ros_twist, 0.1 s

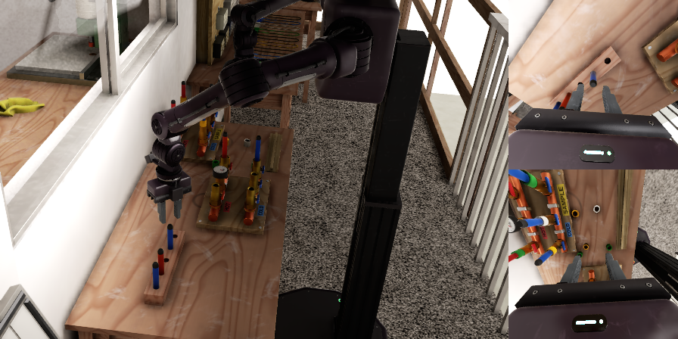R 380 -319 256, 0 0 -100, -100 -1 0, 46. L 499 304 149, 0 0 -100, -73 -68 0, 35. Base. Camera 188 1592 1097, 6 -86 -51, -99 -10 6

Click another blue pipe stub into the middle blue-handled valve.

right_twist: {linear: {x: 0.000, y: 0.000, z: 0.000}, angular: {x: 0.00, y: 0.00, z: 0.00}}
right_gripper: {position: 0.046}
left_twist: {linear: {x: 0.000, y: -0.003, z: -0.124}, angular: {x: 0.00, y: 0.00, z: 0.00}}
left_gripper: {position: 0.035}
cmd_vel: {linear: {x: 0.000, y: 0.000}, angular: {z: 0.00}}
